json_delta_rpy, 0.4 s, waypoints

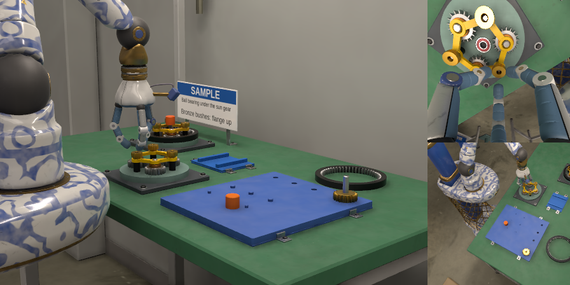R 398 156 915, 1 1 -100, -97 -26 -1, 27, tips 0 -21 146, 18 11 146, -19 10 146. Base. Camera -349 -1003 1223, 63 74 -22, 76 -65 0

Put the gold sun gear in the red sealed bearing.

{"arm": {"position": {"x": 3.3, "y": -7.1, "z": 3.0}, "rotation": {"roll": -0.1, "pitch": 0.1, "yaw": 0.0}, "grip": 0.18, "thumb": {"thumb_x": 0.0, "thumb_y": 0.5, "thumb_z": 0.5}, "index": {"index_x": -0.8, "index_y": -1.1, "index_z": -0.4}, "middle": {"middle_x": 1.9, "middle_y": -0.4, "middle_z": -0.5}}}
